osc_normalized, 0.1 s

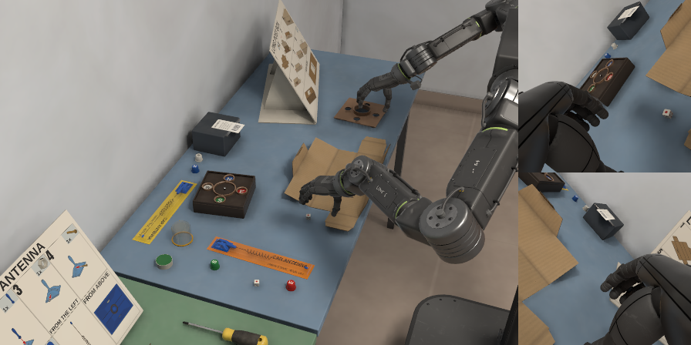R 456 -253 908, 16 5 -99, 95 26 17, 62, tips 13 2 105, 18 76 106, 3 76 105, -11 77 102, -23 78 90. L 455 246 907, 16 -5 -99, -95 26 -17, 62, tips 12 -2 104, 18 -77 105, 3 -77 105, -11 -77 102, -23 -78 90. Base. Camera 101 1429 1920, 32 -74 -60, -92 -38 -3

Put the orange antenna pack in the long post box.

[-0.005, -0.010, 0.000, 0.003, -0.001, 0.000, -0.53, 0.000, 0.000, 0.000, 0.000, 0.000, 0.000, 0.000, 0.000, 0.000, 0.000, 0.000, 0.000, 0.000, 0.000, 0.000, -0.005, -0.010, 0.005, 0.006, -0.002, 0.000, -0.55, 0.000, 0.000, 0.000, 0.000, 0.000, 0.000, 0.000, 0.000, 0.000, 0.000, 0.000, 0.000, 0.000, 0.000, 0.000, 0.025, 0.034, 0.023]
